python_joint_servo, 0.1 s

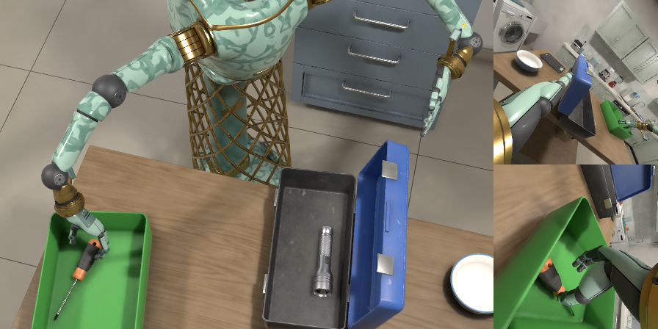R joints 144 63 -34 46 21 -56 -126, 330 -584 77, 12 -41 -91, 79 59 -16, 53, tips 12 7 104, 18 72 105, 3 72 106. L joints 133 37 0 71 -127 80 158, 442 181 243, -33 -94 -8, -92 30 25, 24, tips 47 -87 63, 22 -119 84, 3 -129 86. Torso joints 719. Camera 1134 -616 1676, -44 24 -87, 50 86 -1
right.servo_j([2.511, 1.099, -0.594, 0.802, 0.373, -0.983, -2.191])
right.gripper.move(0.053)
right.move_thumb(0.012, 0.007, 0.104)
right.move_index(0.018, 0.072, 0.105)
right.move_middle(0.003, 0.072, 0.106)
left.servo_j([2.314, 0.647, -0.007, 1.239, -2.212, 1.405, 2.757])
left.gripper.move(0.024)
left.move_thumb(0.047, -0.087, 0.063)
left.move_index(0.022, -0.119, 0.084)
left.move_middle(0.003, -0.129, 0.086)
torso.move(0.719)

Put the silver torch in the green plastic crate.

right.servo_j([2.679, 0.963, -0.726, 0.939, 0.384, -0.998, -2.142])
right.move_thumb(0.012, 0.006, 0.104)
left.servo_j([2.309, 0.647, -0.006, 1.237, -2.211, 1.404, 2.755])
left.move_thumb(0.046, -0.088, 0.063)
left.move_index(0.022, -0.121, 0.080)
left.move_middle(0.003, -0.128, 0.085)
torso.move(0.720)
